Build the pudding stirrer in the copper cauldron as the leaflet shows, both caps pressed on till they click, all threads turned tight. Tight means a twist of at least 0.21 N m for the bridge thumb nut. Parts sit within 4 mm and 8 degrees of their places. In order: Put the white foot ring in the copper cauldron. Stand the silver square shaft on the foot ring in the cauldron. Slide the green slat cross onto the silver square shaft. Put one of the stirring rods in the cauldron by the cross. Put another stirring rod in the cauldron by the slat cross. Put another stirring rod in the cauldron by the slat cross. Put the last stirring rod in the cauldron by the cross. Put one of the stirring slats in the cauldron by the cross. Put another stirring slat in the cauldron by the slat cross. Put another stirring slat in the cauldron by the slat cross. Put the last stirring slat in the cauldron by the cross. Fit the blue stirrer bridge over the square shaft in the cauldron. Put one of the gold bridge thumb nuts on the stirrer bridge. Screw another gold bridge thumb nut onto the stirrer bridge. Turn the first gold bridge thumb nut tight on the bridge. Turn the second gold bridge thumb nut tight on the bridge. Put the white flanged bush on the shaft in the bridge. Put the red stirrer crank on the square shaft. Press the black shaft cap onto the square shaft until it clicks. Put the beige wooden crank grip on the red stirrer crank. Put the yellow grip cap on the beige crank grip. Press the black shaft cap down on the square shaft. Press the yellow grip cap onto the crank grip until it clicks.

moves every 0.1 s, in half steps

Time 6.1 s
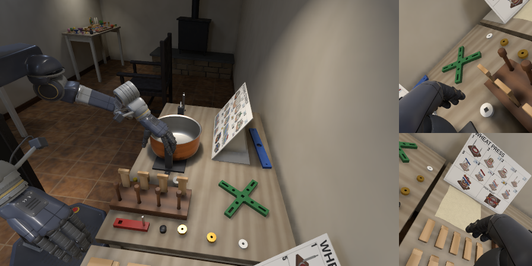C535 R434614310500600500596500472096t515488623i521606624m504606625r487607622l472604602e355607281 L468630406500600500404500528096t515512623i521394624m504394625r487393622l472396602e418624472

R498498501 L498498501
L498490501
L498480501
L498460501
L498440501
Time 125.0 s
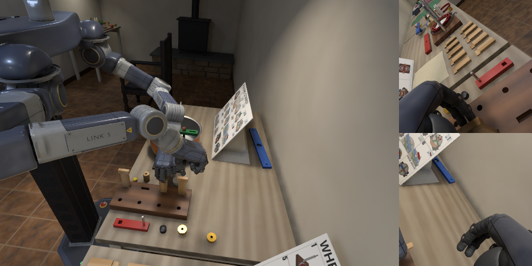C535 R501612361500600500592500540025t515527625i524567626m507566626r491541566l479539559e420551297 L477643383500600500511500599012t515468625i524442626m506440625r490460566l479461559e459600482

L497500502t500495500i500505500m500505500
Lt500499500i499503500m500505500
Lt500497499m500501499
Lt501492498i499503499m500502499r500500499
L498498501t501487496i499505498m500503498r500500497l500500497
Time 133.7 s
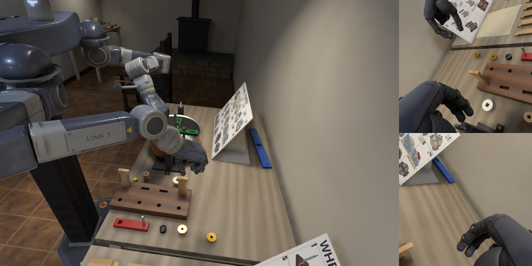C535 R501612361500600500592500540025t515527625i524567626m507566626r491541566l479539559e420551297 L464616419501600503431499572032t515477625i524430626m506430626r490460566l479461559e457578514

L462516457498534501500
L463520456498536501500
L463520456498536501500e513504474
L463520456500534500500
L463520459497534499500
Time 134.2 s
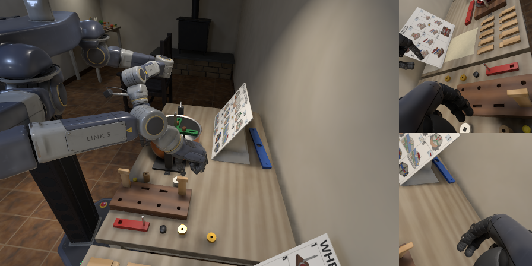C535 R501612361500600500592500540025t515527625i524567626m507566626r491541566l479539559e420551297 L454621406501600502459498591032t515477625i524430626m506430626r490460566l479461559e461580506

L464520458497536499500
L464520458498536501500
L464520458498534501500
L463520459498534501500
L462520457498536501500e513500455
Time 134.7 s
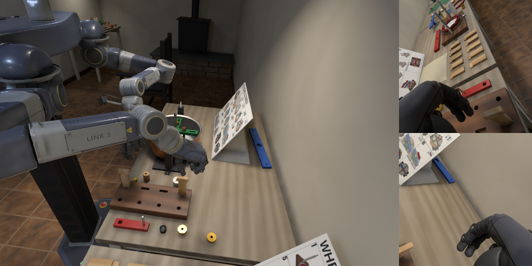C535 R501612361500600500592500540025t515527625i524567626m507566626r491541566l479539559e420551297 L444627394500600501492499600032t515477625i524430626m506430626r490460566l479461559e464583496

L464520458498534501500e514498460
L468522465498530501500
L478526478498520501500
L491526492500508500500
L496516500
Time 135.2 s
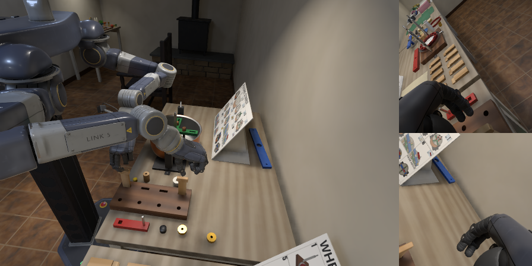C535 R501612361500600500592500540025t515527625i524567626m507566626r491541566l479539559e420551297 L439634387500600501511499599032t515477625i524430626m506430626r490460566l479461559e466584487

hold
hold
hold
L499516503t500493500i500506500m500506500
L499532503
L499536503t500493500i500507500m500506500
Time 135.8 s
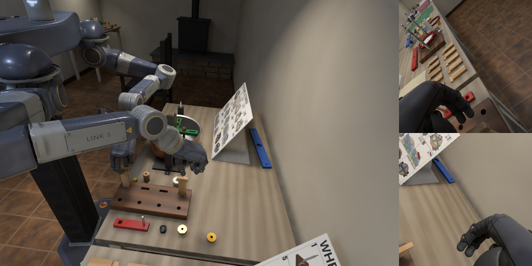C535 R501612361500600500592500540025t515527625i524567626m507566626r491541566l479539559e420551297 L439638387500600500511500599023t515472625i524434626m506434626r490460566l479461559e465587488

L499532503t500494500i499507500m500506500
L499520503t500494500i500507500m500506500
L497510502t500494500i500507500m500506500
L498504501t500494499i500507499m500506499
Lt500497499i499503499m500502499
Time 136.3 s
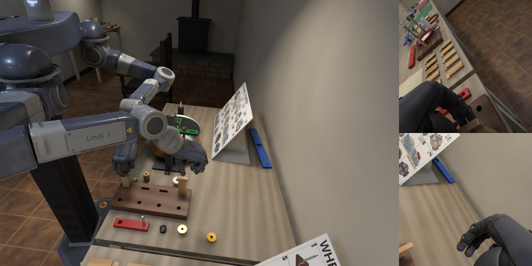C535 R501612361500600500592500540025t515527625i524567626m507566626r491541566l479539559e420551297 L439643387500600500511500599009t515466625i524443626m507442626r490460566l479461559e463590488

Lt501492497i499503498m500502498r500500499l500500499
L497498502t501487496i499504498m499504498r500500497l500500497
L497490502i499505498l501500497
L498478501i499506498r500500497
L498462501m500505498r500500497l501499497e511476498
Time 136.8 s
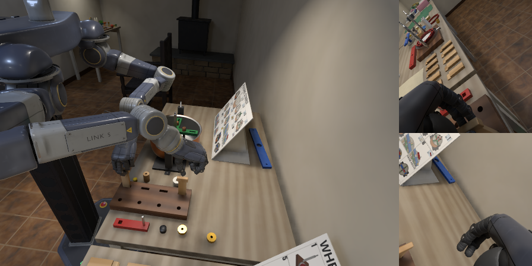C535 R501612361500600500592500540025t515527625i524567626m507566626r491541566l479539559e420551297 L439641387500600500511500599008t515465625i524442626m506441626r490460563l479461557e464589488

L497450502e512470497
L497456502r500500497e509478499
L497472502r500499497l500500498e506486499
L498486501e503492498
Le501498502
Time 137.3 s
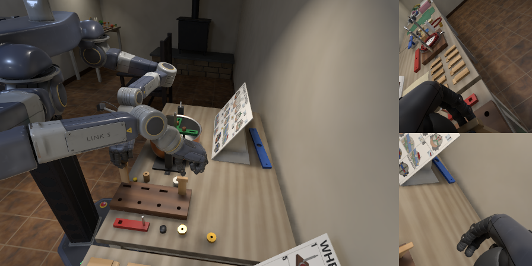C535 R501612361500600500592500540025t515527625i524567626m507566626r491541566l479539559e420551297 L439632387500600500511500599008t515465625i524443626m506441626r490459559l479460553e466584487

Lr500499498l500499498
hold
hold
Lr500499499l500499499
R498500504500496500500t500496500i500504500m500504500 L501494509500498500500
R496504509500492500500 L505488520500492500500
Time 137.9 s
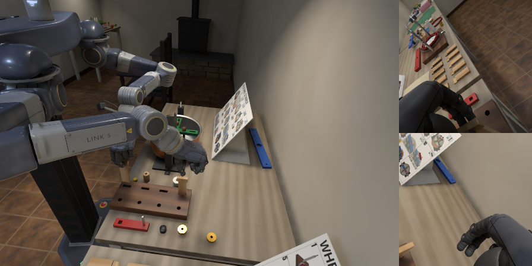C535 R501612361500600500591500542028t515525625i524568626m507568626r491541566l479539559e420551297 L439631389500600501510500600008t515465625i524443626m506441626r490458556l478458551e466583488

R495508515500484500500 L515476538499482498500
R491514521500472500500 L525462559499474498500
R490520527500466500500e513526502 L531454574500468500500e480476578
R490522527500464500500e515526503 L534450579500464500500e475472581
R490522527500464500500 L534450579500462500500e469474578
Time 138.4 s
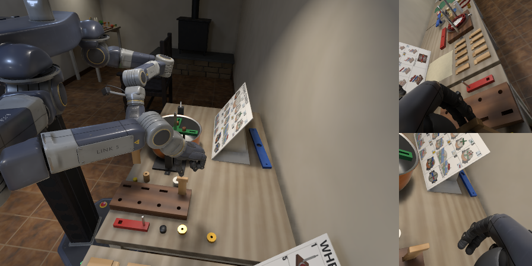C535 R500617367500600500578500563033t515523625i524570626m507570626r491541566l479539559e423557297 L447621404500600500485501599008t515465625i524443626m506441626r490458556l478458551e461579506

R490522527500462500500 L532450579500464500500
R490522527499462498500 L532450579502464499500
R489520525499464498500 L534450579502464499500
R489520525500464500500 L534450579502464499500
R491520524500464500500 L534450579500464500500e448470558
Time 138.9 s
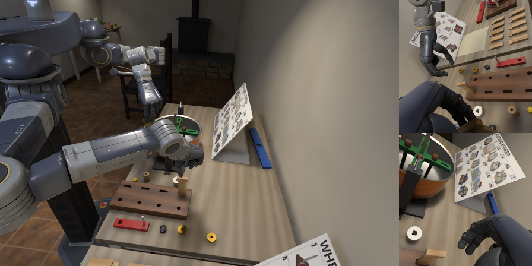C535 R497623373500600500551500586033t515523625i524570626m507570626r491541566l479539559e428567299 L457607426501600500451501587008t515465625i524443626m506441626r490458556l478458551e449573525

R492522526500462500500 L534450579500464500500e444468555
R492522526500462500500 L534450579502464499500
R489522525500464500500 L536452578502464499500
R491522524500464500500e532520519 L536452578501464502500
R492524518500472500500e528512516 L534454579501464502500
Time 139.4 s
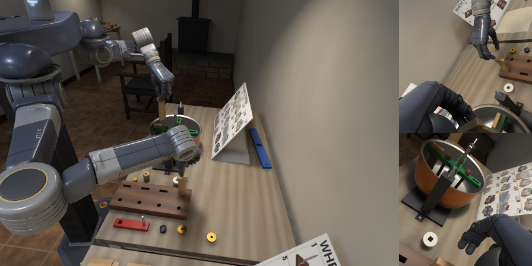C535 R495630381500600500515500599033t515523625i524570626m507570626r491541566l479539559e436574304 L469592450501600500422500563008t515465625i524443626m506441626r490458556l478458551e434566539

R494528510500486500500 L534462579502464499500
R498522504500496500500 L533480578502464499500
R498510501 L531504574502464499500t502489497r499499499e452500521
L530530568502464499500
L529552562502462499500
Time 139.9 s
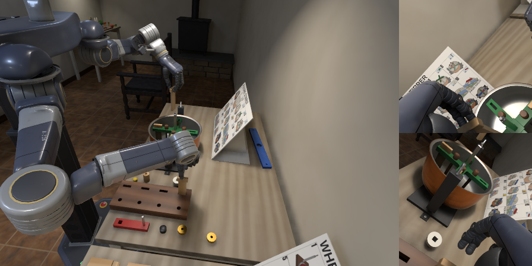C535 R495634382500600500511500599033t515523625i524570626m507570626r491541566l479539559e438576305 L478593470501600502405500532008t515465625i524443626m506441626r490457556l478458550e421566545

L525568555502464499500
L522574550502466499500
L515566538501472497500
L508550521501482497500e484524500
L502528508500492500500
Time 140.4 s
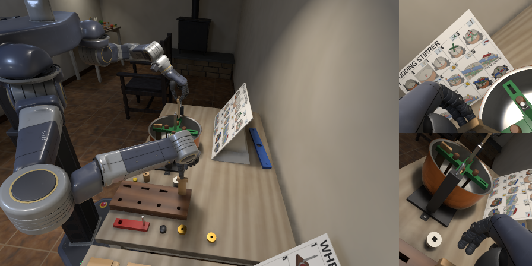C535 R495634382500600500511500599033t515523625i524570626m507570626r491541566l479539559e438576305 L483610480501600502400501507008t515465625i524443626m506442626r490457556l478458550e413576546

L499510503
hold
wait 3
R497498499
R498498497
L498500497
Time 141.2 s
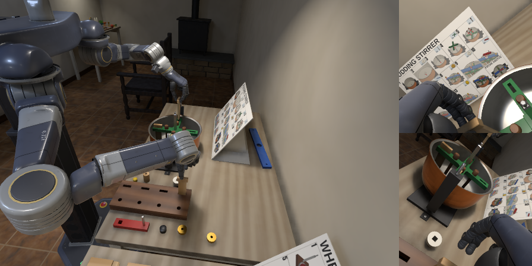C535 R495634381500600500511500599033t515523625i524570626m507570626r491541566l479539559e437576305 L483611480501600502400500507008t515465625i524443626m506442626r490457556l478458550e413576546

hold
L497498499
R498500501
L498502501
L498506501
L498510501500502500500
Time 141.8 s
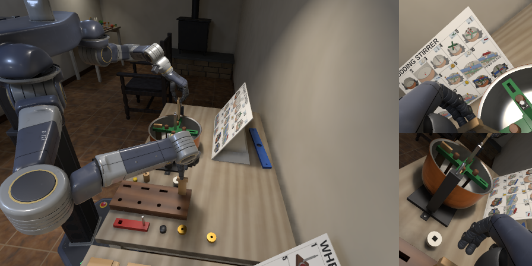C535 R495634382500600500511500599033t515523625i524570626m507570626r491541566l479539559e437576305 L483612480501600502400500507008t515465625i524443626m506442626r490457556l478458550e413576546

L497514499
L497514499
L497512499
L498508501
L498504501
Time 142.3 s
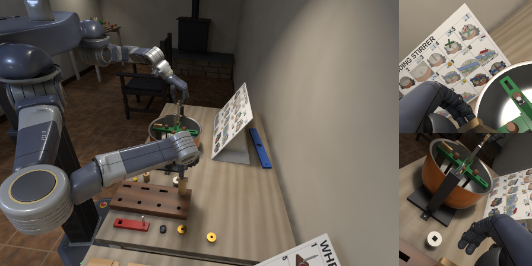C535 R495634382500600500511500599033t515523625i524570626m507570626r491541566l479539559e437576305 L483615480501600502400500508008t515465625i524443626m506442626r490457556l478458550e412579545

hold
hold
hold
L497514499
L497530499
L498548501
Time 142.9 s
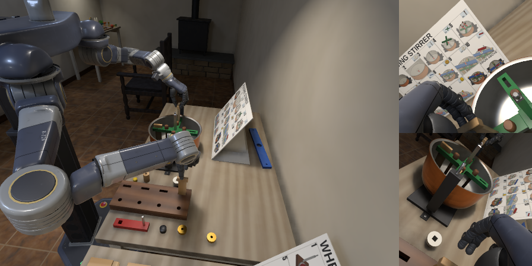C535 R495634381500600500511500599033t515523625i524570626m507570626r491541566l479539559e437576305 L483620480500600502400500508008t515465625i524443626m506442626r490457556l478458550e411581545

L498562501e484530493
L497568499e484530493
L497566499e485532490
L497550499
L497530499
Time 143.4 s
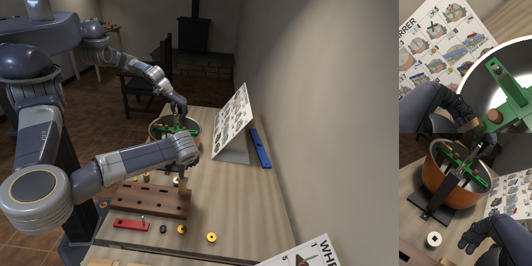C535 R495634382500600500511500599033t515523625i524570626m507570626r491541566l479539559e437576305 L483637480500600502400500508008t515465625i524443626m506442626r490457556l478458550e406589543

L498514501
hold
hold
hold
R496516498500502500500t500509500i500493500m500494500 Lt501494499i499503499m500503499
R496532498500504500500t500509500 Lt499500500i500501500m500501500
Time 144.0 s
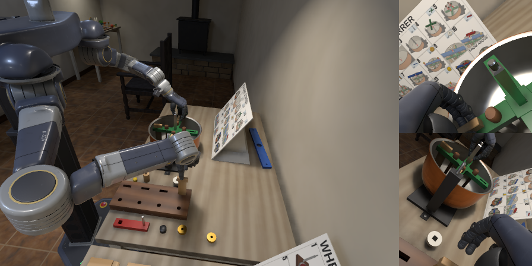C535 R495636381499600500512500599030t515524625i524569626m507569626r491541566l479539559e437577305 L483638480501600502400500508008t515465625i524442626m506441626r490457556l478458550e406590542

R498536497t500508499i500493499m500494499 Lt500501500i500498500m500498500
R498532497t500507499i500493499m500494499 Lt500502500i500497500m500497500
R496522498t500506500i500494500m500495500 Lt500503500i500496500m500496500
R497510499t500504500m500496500 L497496499t500507500i500492500m500493500r500501502l500501501
Rt500500499i500495500m500496500 L497486499i500494500m500495500r501504504l501502505
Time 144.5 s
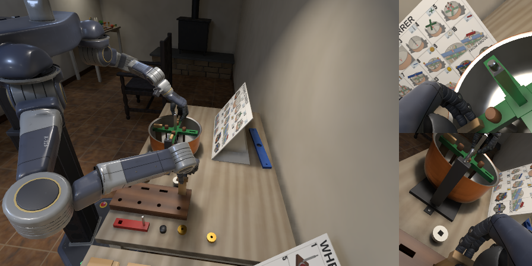C535 R495643381499600501513500599010t515535625i524559626m507560625r491541566l479539559e436581306 L483638480501600502400500508017t515469625i524437626m506437626r490457556l478459551e406590542

R498500501t500503499i499498499m500499500 L498474501t500504499r500501505l500501504
Rt501508498i499497499m499498499r500500499l500500499 L504454511500504500500t500501499r500501503l501502504
Rt501514496i499497498m499497498r500500497l501500497 L510438522500510500500r500499505l501501504
R497490499i499495498e503488498 L516428532498514501500i499500500l501501504e496440521
R497478499t501511497m500496498r499500497 L521428541498518501500l500499503
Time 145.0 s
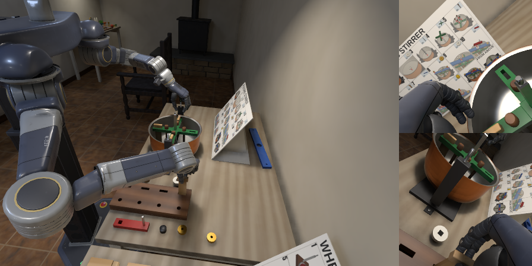C535 R495643381499600500513500599008t515537624i524559625m506560625r491540563l479539557e436580305 L486624485500600501401500515024t515473624i524434626m507434626r490459563l479461558e406581546

R498462501t501510497i499494498m500495498r499500497l501500497 L524436546498518501500r500500502l500500502
R498450501 L525446548497516499500
R497456499r500500497 L519464537497512499500r500501501
R497472499r500501497l500500498 L512482525498508501500r500501501
R499486498 L505494513500504500500
